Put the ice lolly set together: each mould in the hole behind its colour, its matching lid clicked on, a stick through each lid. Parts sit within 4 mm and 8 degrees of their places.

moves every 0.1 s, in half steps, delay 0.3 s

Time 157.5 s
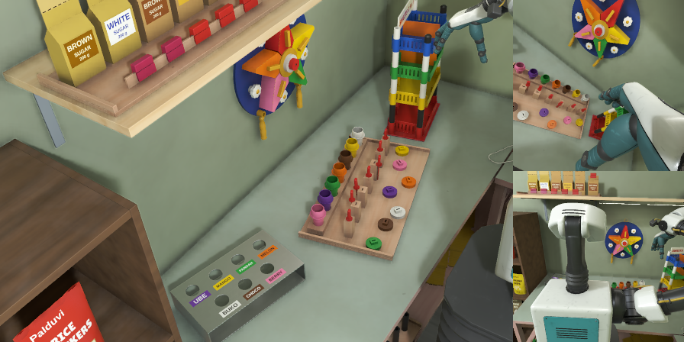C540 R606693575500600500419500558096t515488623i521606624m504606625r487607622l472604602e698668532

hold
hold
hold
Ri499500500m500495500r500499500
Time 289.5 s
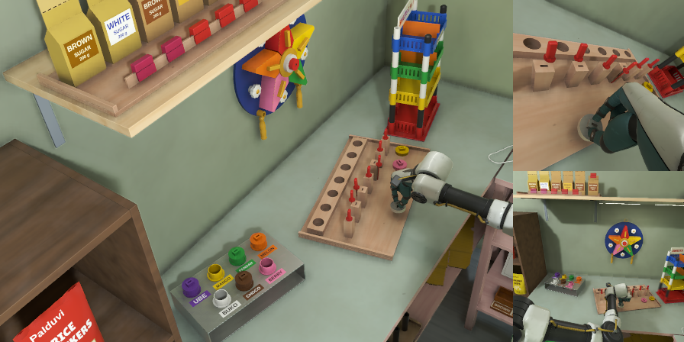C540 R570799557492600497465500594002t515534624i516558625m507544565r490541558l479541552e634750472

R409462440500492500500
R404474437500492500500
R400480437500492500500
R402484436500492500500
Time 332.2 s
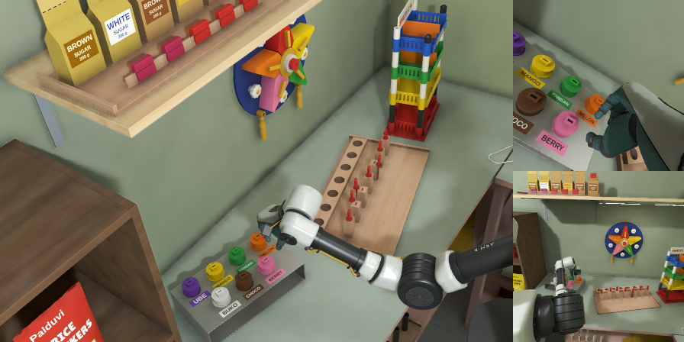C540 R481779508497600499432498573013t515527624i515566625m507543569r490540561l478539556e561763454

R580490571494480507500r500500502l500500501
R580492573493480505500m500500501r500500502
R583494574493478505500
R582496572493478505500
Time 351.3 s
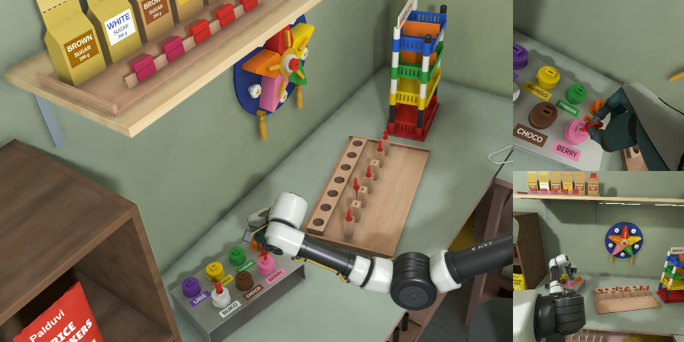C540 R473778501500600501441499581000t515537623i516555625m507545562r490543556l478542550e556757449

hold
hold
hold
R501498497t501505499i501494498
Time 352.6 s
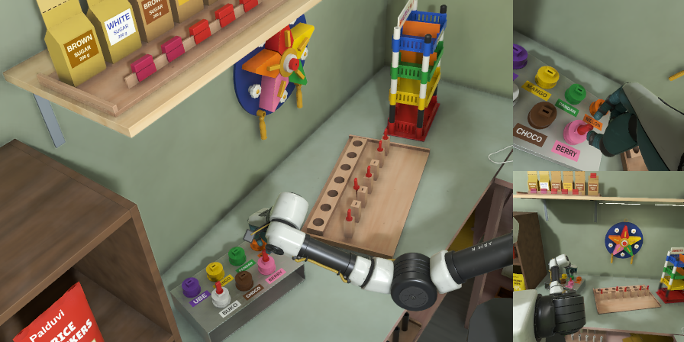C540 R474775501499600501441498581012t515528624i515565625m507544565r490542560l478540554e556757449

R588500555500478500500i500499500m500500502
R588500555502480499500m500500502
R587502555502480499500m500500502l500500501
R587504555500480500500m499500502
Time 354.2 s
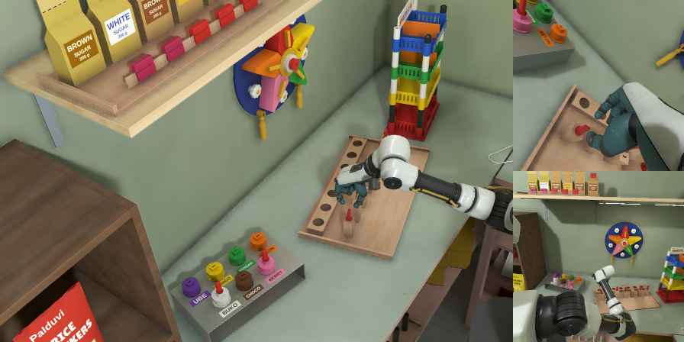C540 R532782540497600502410496543012t515528624i515566625m506543574r490540566l479539560e625765502

R500498500
R500498500
hold
hold
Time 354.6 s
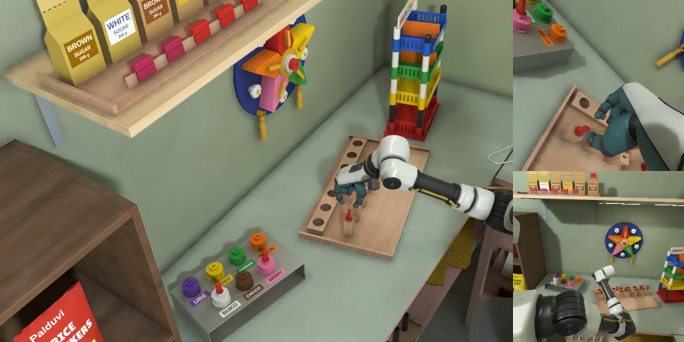C540 R532782540497600501410497543012t515528624i515566625m506543574r490540566l479539560e624765502

R500520496t500504500i500495500
R502542495
R502544495i500494500
R501530497t500503501i501494500
R499514498i501494500
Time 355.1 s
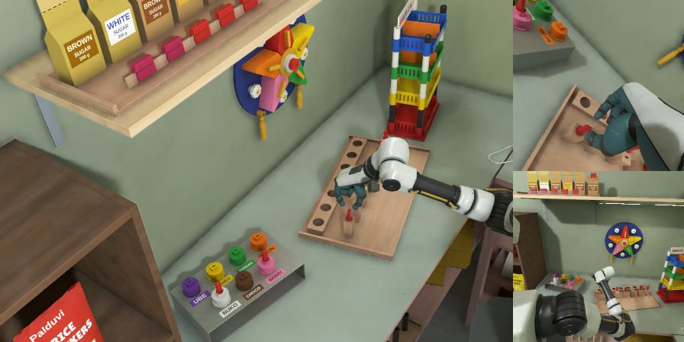C540 R532785540497600501410497543009t515530624i515564626m506543574r490540566l479539560e624766501

Rt500504500i501494500
Rt500506500i501494500
Rt500506500i501494500
Rt500502499i500496498
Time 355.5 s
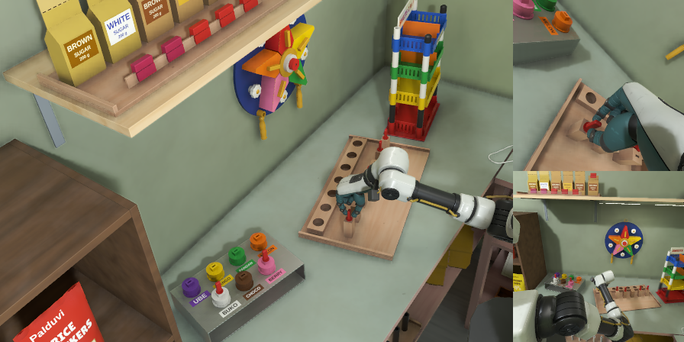C540 R532791540497600501410497543002t515533625i516557626m506544574r490540566l479539560e625769498

R501498497t501506497i501491496m500500499r500500499l500501499
Rt501512495i502487495m500500497r500500497l501500497
R501490497t501514495i502486495l501500497
R501460497t501513496m500500497r500500497l501501497
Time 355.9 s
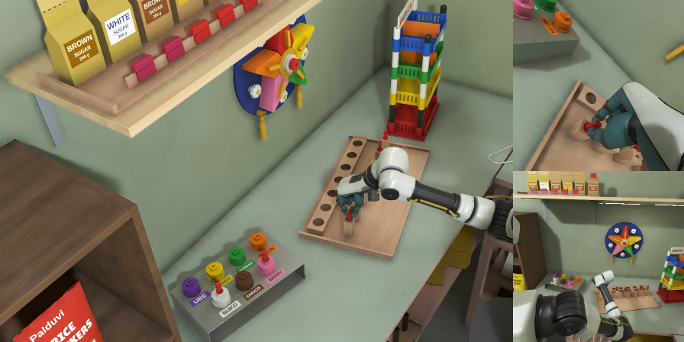C540 R532791540497600502410496543000t515535625i516555626m506544574r490540566l479539560e625769498

R499428498m500500497r500500497l501500497
R499402498m500500497r500500497l500500498
R495390493m500500497r500500497l500500498
R467406474500506500500
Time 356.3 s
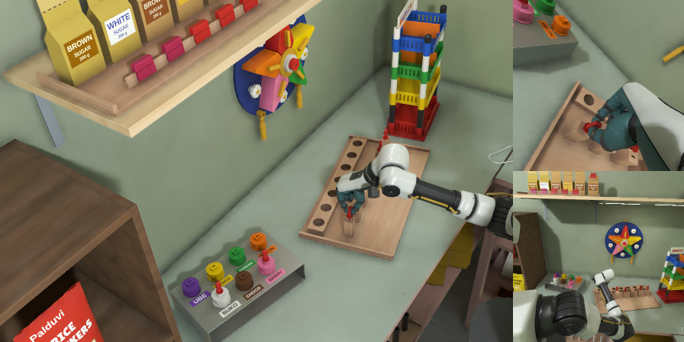C540 R532787540497600502410496543000t515536624i516553626m506544571r490540562l479540556e625768499

R438430455500512500500t502513496m500500497r500501497l500501498
R416448440500514500500
R410456435502514499500m500500497l500501498
R409462433502514499500r499501498
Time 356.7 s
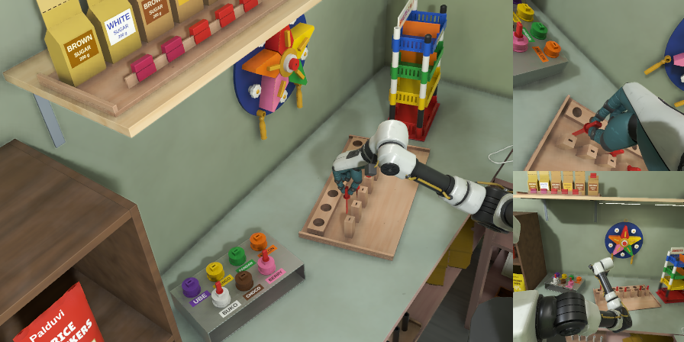C540 R528767537496600502411496546000t515536624i516553626m506544567r490540559l479540554e617763503

R413464432500514500500
R413468432500514500500m500501498r500501499l500501499
R411470433502514499500
R411474433502514499500
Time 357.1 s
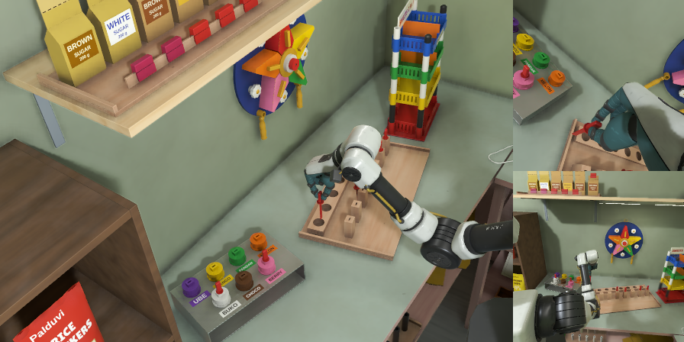C540 R509758524497600502417496555000t515536624i516553626m506544564r490541557l478541551e582767483

R409478433500516500500r499501500
R410484435500516500500
R409490433501514502500
R411502433501514502500
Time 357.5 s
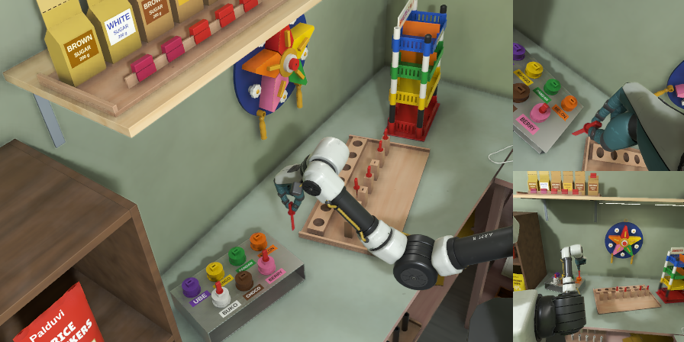C540 R490753510497600502423496563000t515536624i516553626m506545563r490542556l478542551e561759464

R414514436501514502500
R423530443500514500500
R441546456500512500500
R464556471501510502500
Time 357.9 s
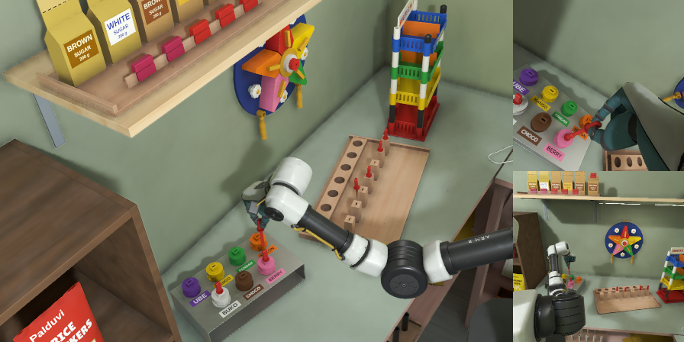C540 R470753497498600502430497572000t515536624i516553626m506545563r489543556l478542551e551748451

R484552485501508502500
R495534493
hold
hold
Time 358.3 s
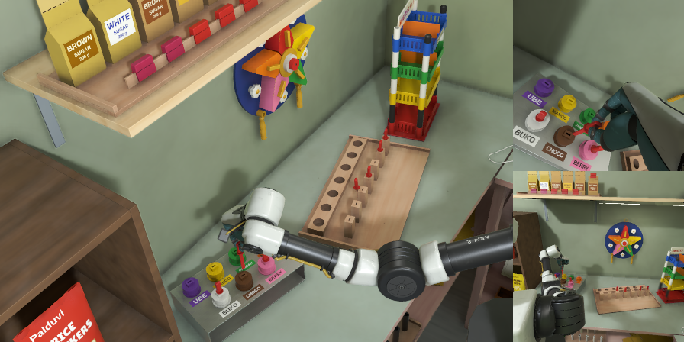C540 R459763489498600503436497577000t515536624i516553626m506545563r489543556l478542551e547742445

hold
hold
hold
R502496495
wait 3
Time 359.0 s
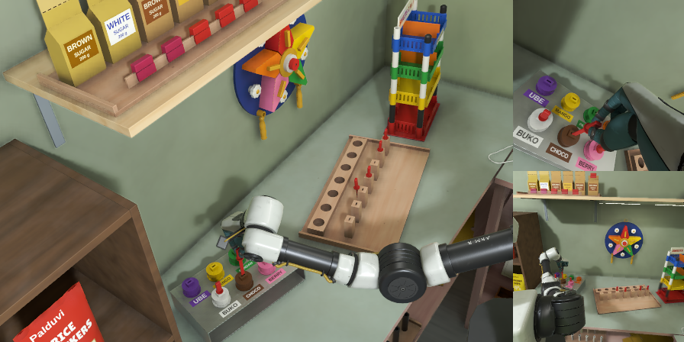C540 R458766489498600503437497578000t515536624i516553626m506545563r489543556l478542551e548743444

R500500500501504502500
R501504502501508502500
R501506502
R502506499
R501508497
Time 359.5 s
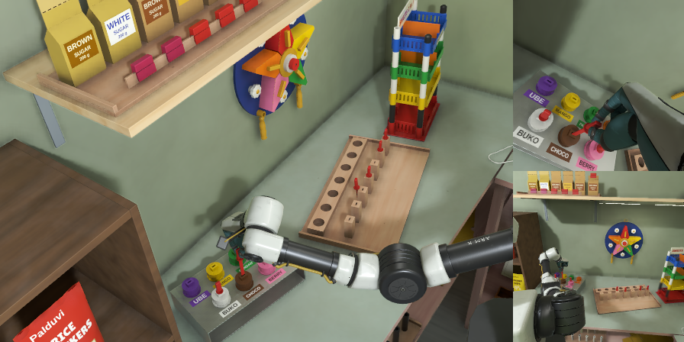C540 R458766488497600503438496579000t515536624i516553626m506545563r489543556l478542551e548743444

R501510497
R501506497
hold
hold
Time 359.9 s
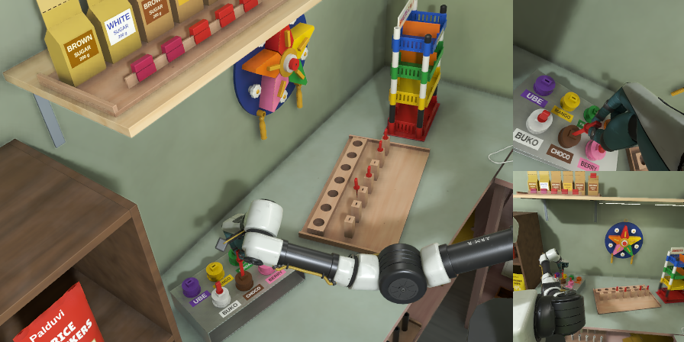C540 R458768489497600503440496580000t515536624i516553626m506545563r489543556l478542551e548743444

R503524497500504500500
R503550497500506500500
R501556497502504499500
R501540497
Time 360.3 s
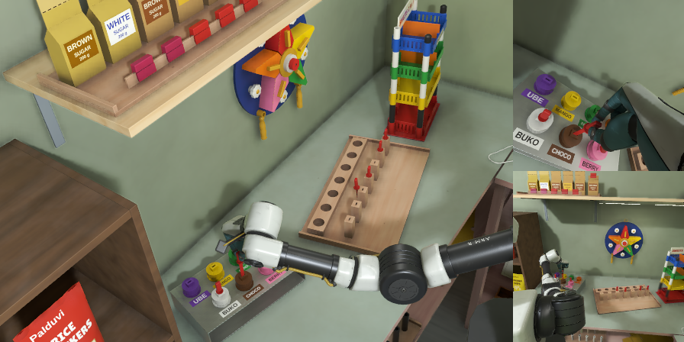C540 R458770489497600503440496580000t515536624i516553626m506545563r489543556l478542551e548744444

R501526497
R502514499
R502504499
R503500497
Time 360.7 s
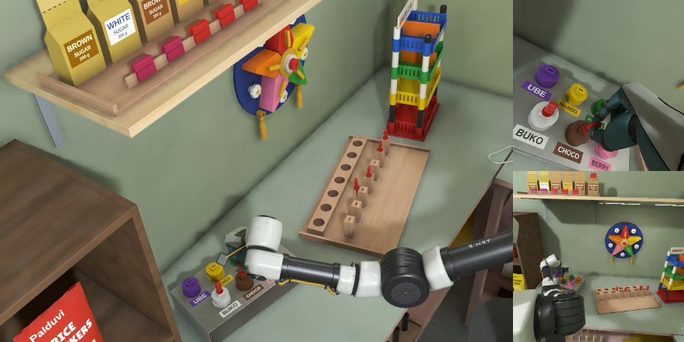C540 R458780489498600504442496582000t515536624i516553626m506545563r489543556l478542551e549747444

hold
hold
R501498497t502510497i501491497
R501500497t501503499i501497499
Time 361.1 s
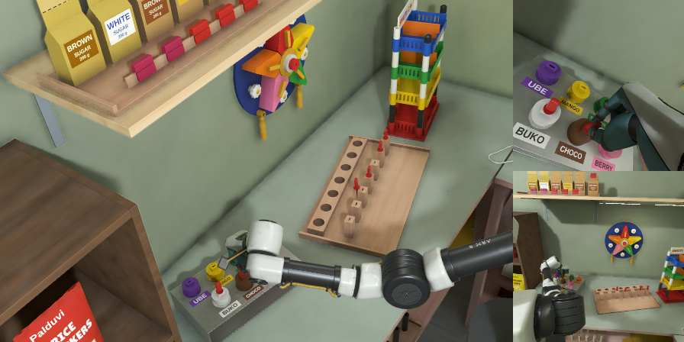C540 R458783489497600504442496582000t515536624i516553626m506545563r489543556l478542551e550748444

R501498497t500499500i500501500
R501490497t500497500i500503500
R501464497t500495500i499505500
R507438502t500490500i498513499m500499505r500499502l500498504
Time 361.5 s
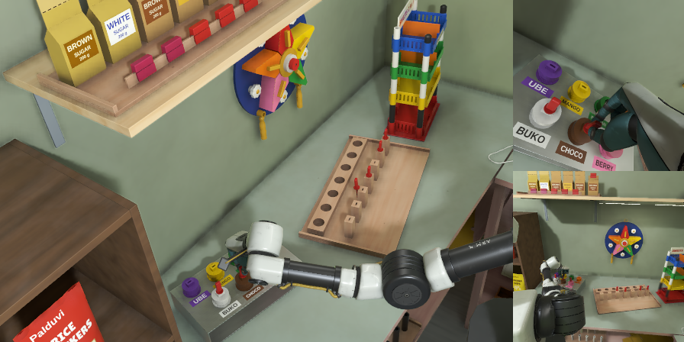C540 R458783489497600504442496582000t515535624i516554626m506545563r489543556l478542551e550748444

R533440526499494503500t500494500i499510499m500499504r500498506l500499503
R561462554497488503500t500498500i499506500m500499508r501498506l501498505
R578482573494486502500m500500505r500500502
R578488573496486501500m500501504r500500502l500500502
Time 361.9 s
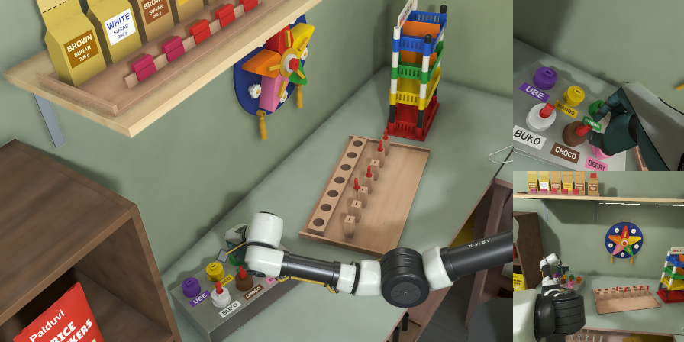C540 R459775490497600503442495581011t515528624i515563625m506544565r490542558l478540553e549746444

R578490573496486501500m500500502r500500502l500500502
R578492571496486501500m500500502
R578492571497484503500m500500502r500500502
R578494571497484503500m500500502r500500502l501500502
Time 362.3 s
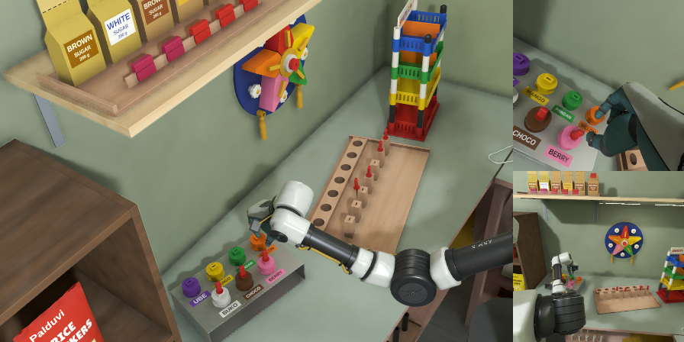C540 R475772505495600500434496575013t515528624i515566626m506544571r490541562l478540556e557757452

R580494573496486501500
R580494573496486501500
R578494571496486501500r500500501
R578494573495486504500
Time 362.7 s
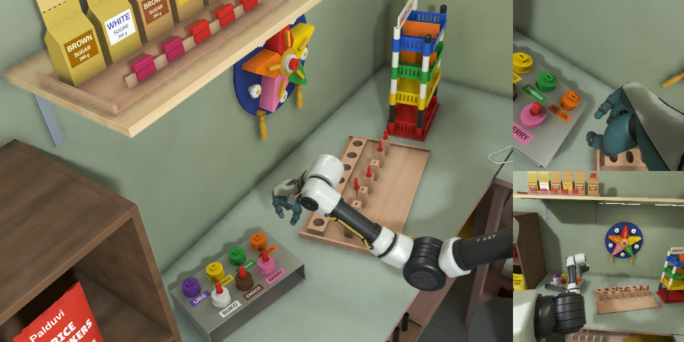C540 R491771521493600497426497567012t515528624i515566626m507544573r490541565l479539559e568765467

R578496573495484504500
R578498573497484503500
R578498571496486501500
R577498570494486502500
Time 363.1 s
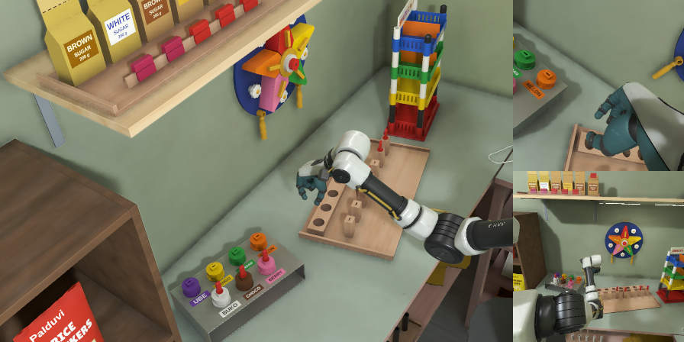C540 R508771537491599493419497559012t515528624i515566626m507543574r490541566l479539559e585767486

R578498571495486504500
R578500573495484504500
R578500571497484503500
R578502571497486503500
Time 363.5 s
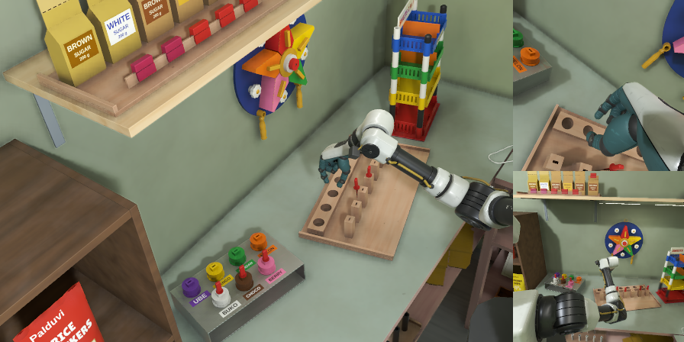C540 R524771553491599489413498550012t515528624i515566626m507543574r490541566l479539559e608760504

R575504570495486504500
R576508572495486504500
R573516569497486503500
R565522559498486501500
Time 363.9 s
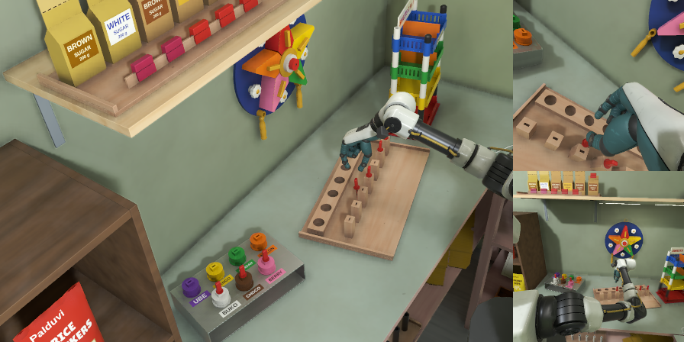C540 R541772569490598486408497540012t515528624i515566626m507543574r490541566l479539559e625747514

R538516533498492501500
R513504506
hold
hold
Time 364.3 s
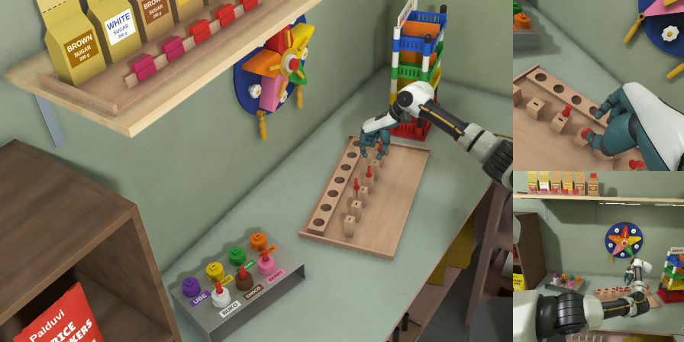C540 R555776583490598482405496531012t515528624i515566626m507543574r490541566l479539559e625739517

hold
hold
B502503498
B510511494
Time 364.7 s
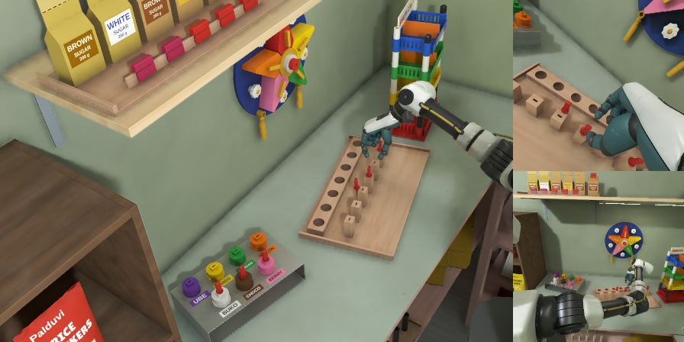C540 R556777583490598482405496531012t515528624i515566626m507543574r490541566l479539559e624739518

B520523488
B530534483
B535541479
B537543478
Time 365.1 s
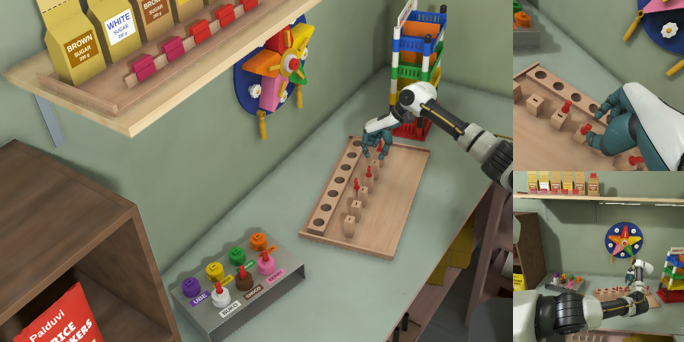C540 R556777583489598482405496532012t515528624i515566626m507543574r490541566l479539559e623739516

B535540479
B529533483
B521524487
R509498501 B511512493
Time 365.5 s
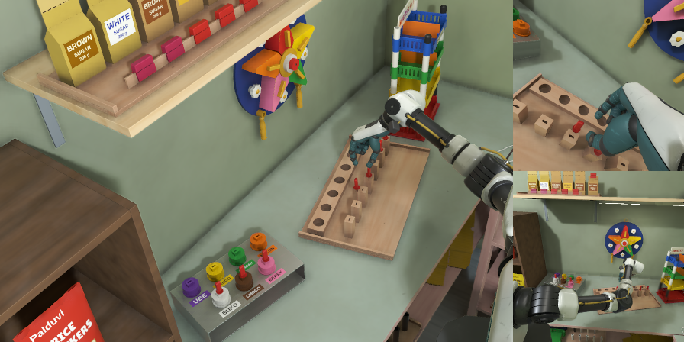C540 R544776574489598483407496538012t515528624i515566626m507543574r490541566l479539559e611739505

hold
hold
hold
hold
